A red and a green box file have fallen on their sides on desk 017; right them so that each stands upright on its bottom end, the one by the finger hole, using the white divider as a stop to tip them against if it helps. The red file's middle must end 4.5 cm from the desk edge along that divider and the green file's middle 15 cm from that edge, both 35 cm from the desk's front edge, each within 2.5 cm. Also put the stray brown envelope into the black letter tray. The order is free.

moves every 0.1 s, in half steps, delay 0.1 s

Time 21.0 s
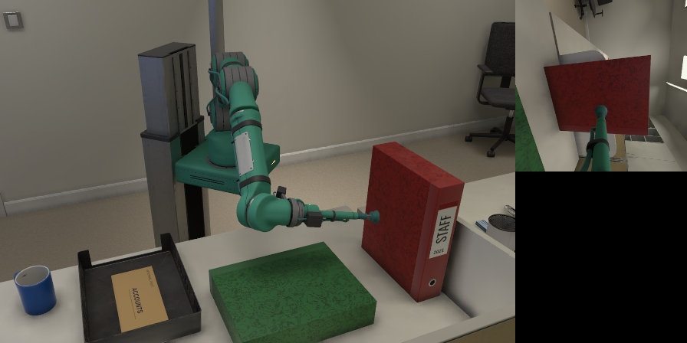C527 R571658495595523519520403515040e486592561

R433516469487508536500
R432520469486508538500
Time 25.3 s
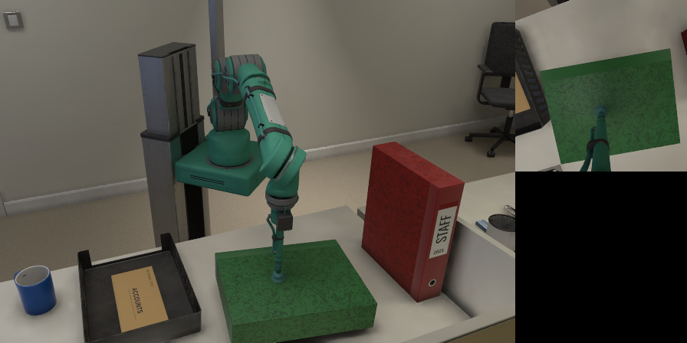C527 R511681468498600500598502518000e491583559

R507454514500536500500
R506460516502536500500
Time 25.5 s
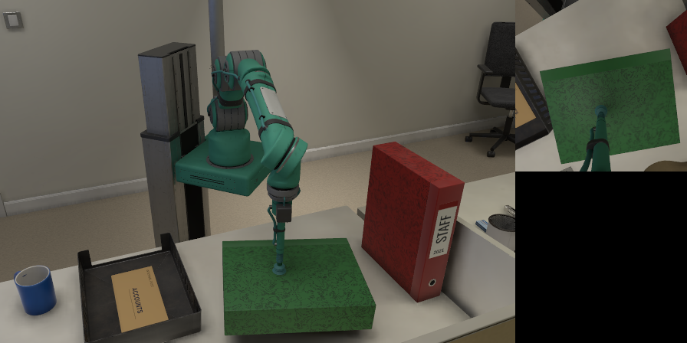C527 R512677470498600500600502504000e491581561

R508460518500536500500
R509458521500538500500
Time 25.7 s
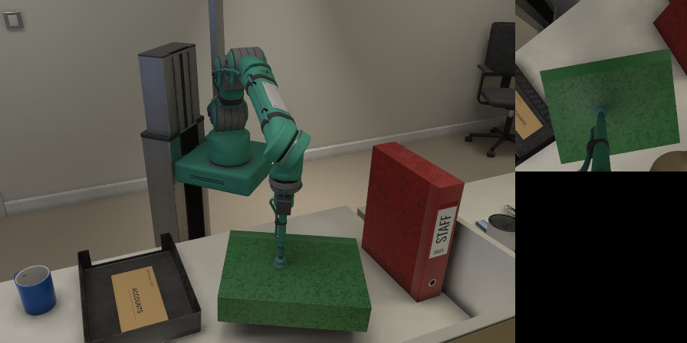C527 R512673472497600501599503490000e492579562

R509456521500538502500
R507458522501536502500
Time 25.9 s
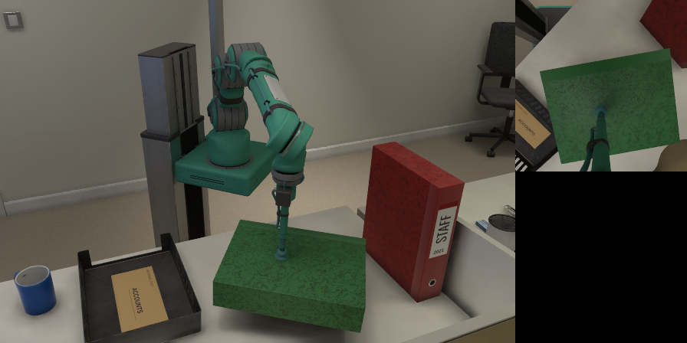C527 R513669474496600501597504475000e492577564

R506458524502536500500
R508456525502538500500
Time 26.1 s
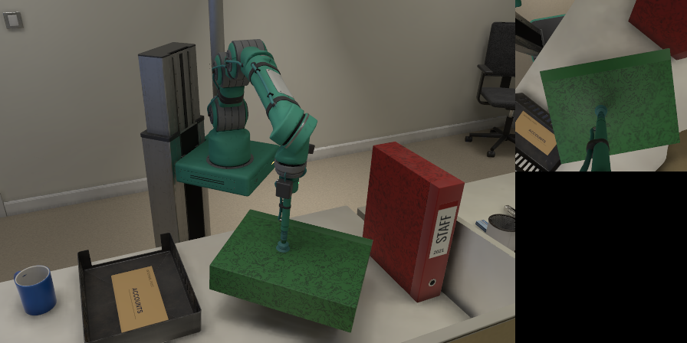C527 R514665477495600503592506461000e492575566

R510456525501538502500
R510456525503536503500
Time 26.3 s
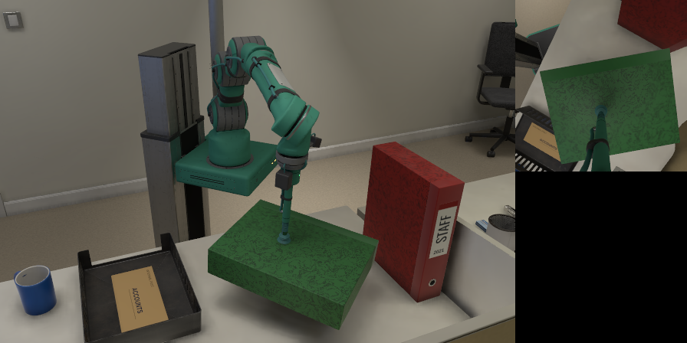C527 R515661480494600504585507448000e493573568

R508456525503536503500
R506458524503536503500
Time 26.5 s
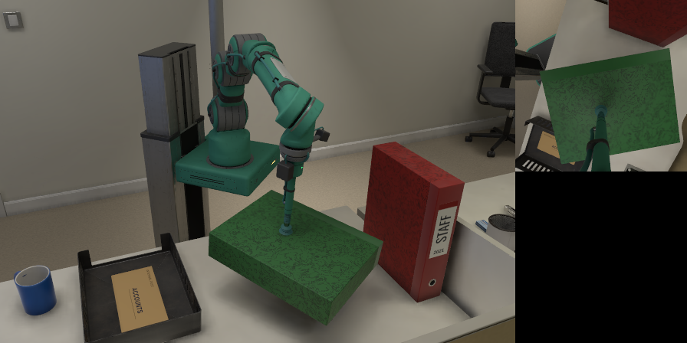C527 R516657482493600507577509437000e493572569

R508458527503536503500
R508458525505536503500
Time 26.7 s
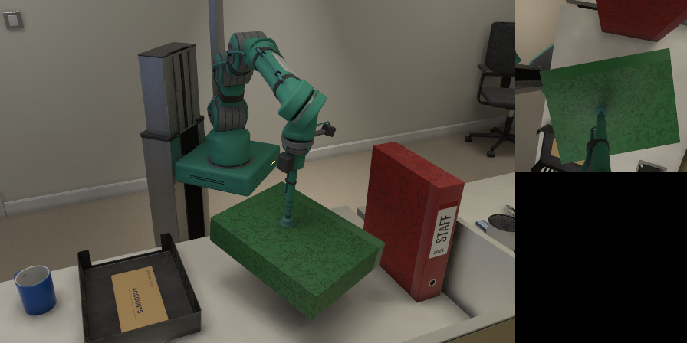C527 R517653485493599509567512426000e494570570

R508458525505536503500
R508462527507536504500
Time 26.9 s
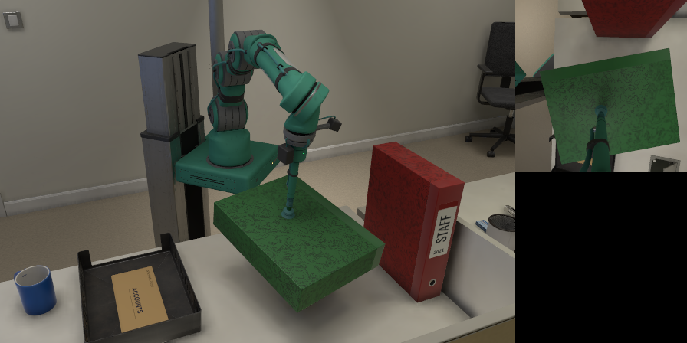C527 R517649488492599513555515418000e494570570

R508460527507536504500
R508462525508536502500
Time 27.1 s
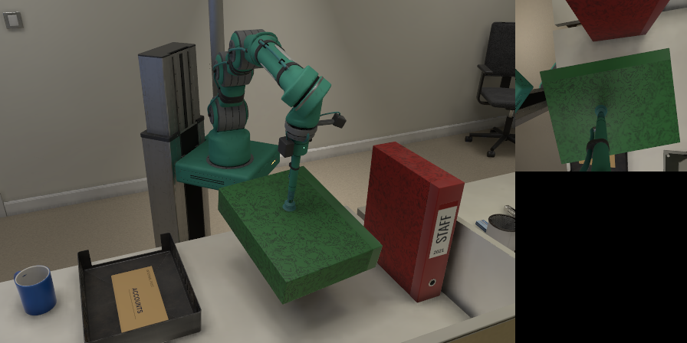C527 R518646491492598517543518411000e494569570

R509464523508536502500
R507466522510534502500
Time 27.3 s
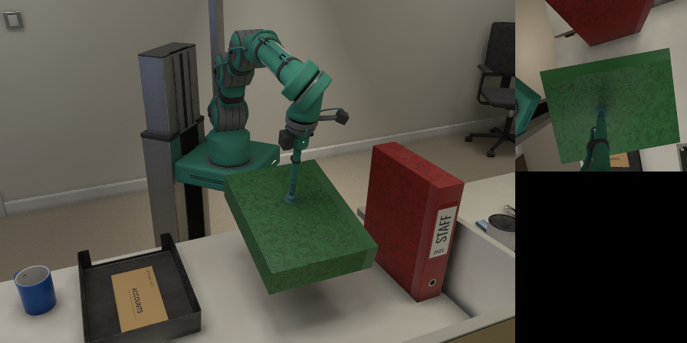C527 R519642494494598521529522407000e494569570

R507466522510534502500
R507468520510534500500
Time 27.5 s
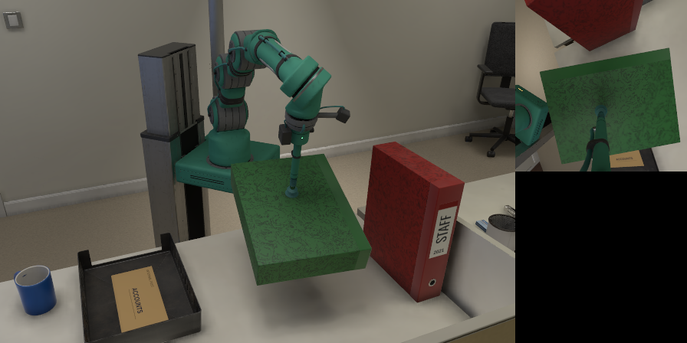C527 R520639496496597526516526405000e494569569

R507470520513534499500
R508472518513534499500
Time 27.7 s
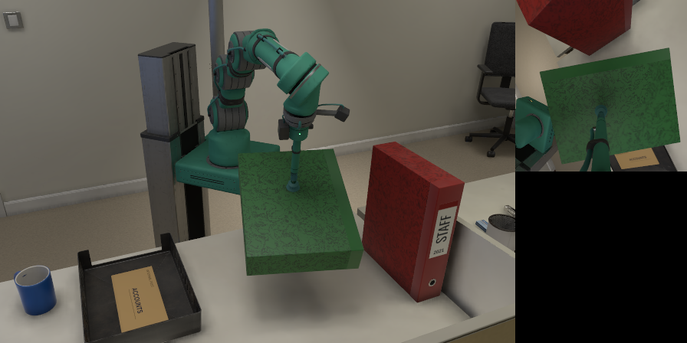C527 R521636498500595531503531405000e494569568

R508474516515534499500
R511474515515534498500
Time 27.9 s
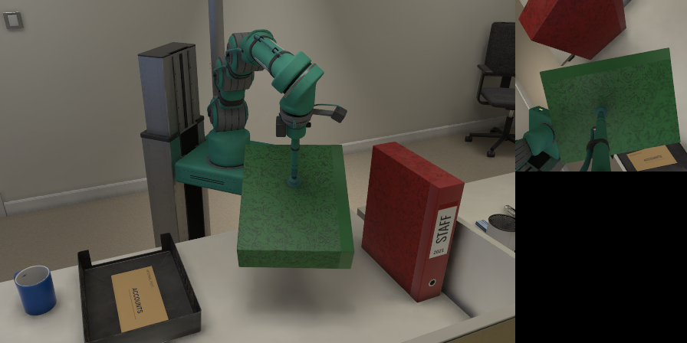C527 R521634500504593536490536407000e493570566

R514480512516534496500
R514482512516532496500
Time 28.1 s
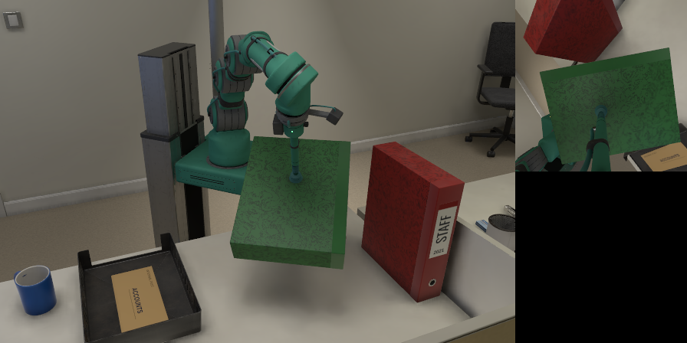C527 R523632502510591541479542412000e492571564

R514484510516532494500
R515486506516530492500
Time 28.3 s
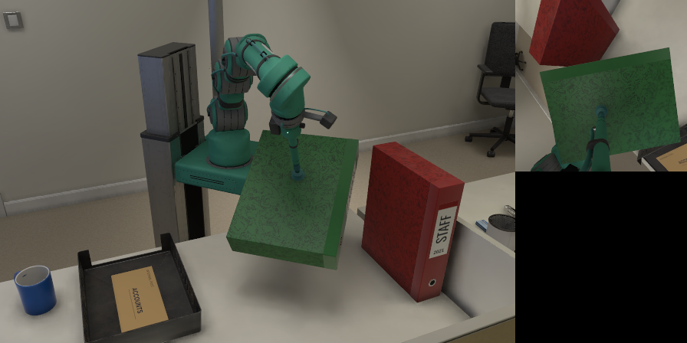C527 R524631503517588545469548418000e490572563

R516488504517530490500
R520492501519530488500
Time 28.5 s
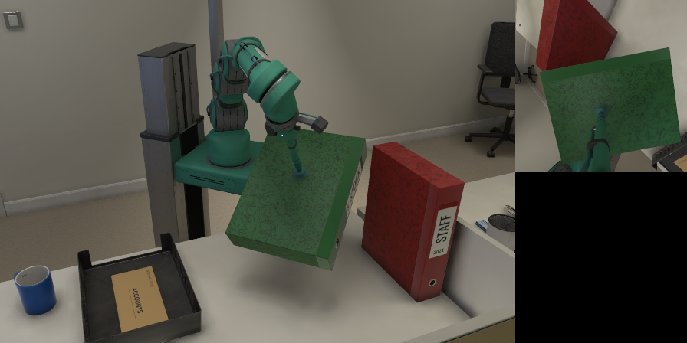C527 R526630503526584548461555426000e488573561

R523494499519530488500
R526500496520528486500
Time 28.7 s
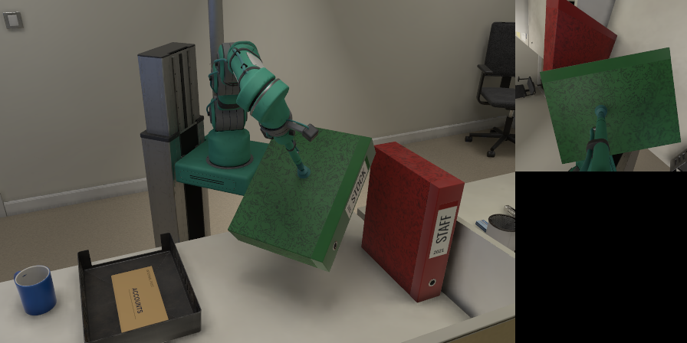C527 R528630503536578551455562435000e486575560

R528500495518526484500
R531504491519526482500
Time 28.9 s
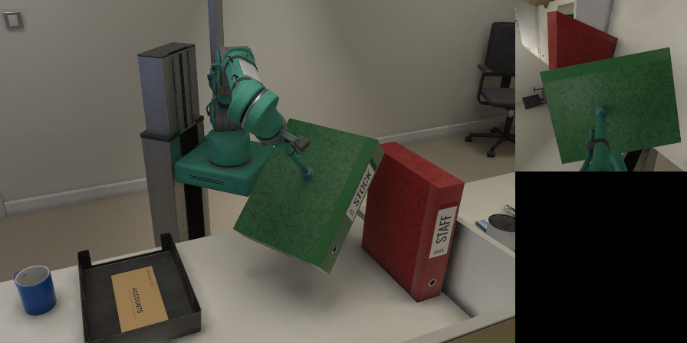C527 R531630502545572552453569445000e484578558

R535506490519526480500
R535510490520524478500
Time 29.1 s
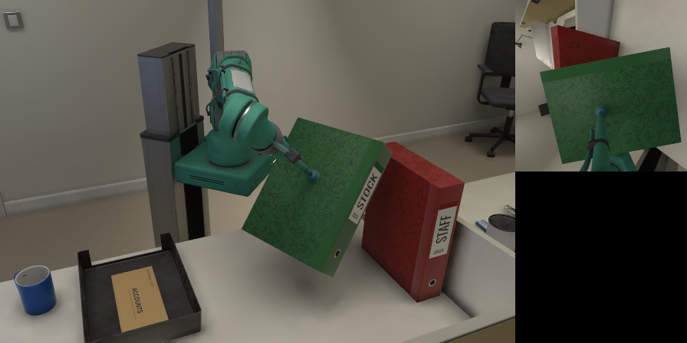C527 R534632501556565552453576456000e482580557

R536514488518522476500
R538516487518522476500
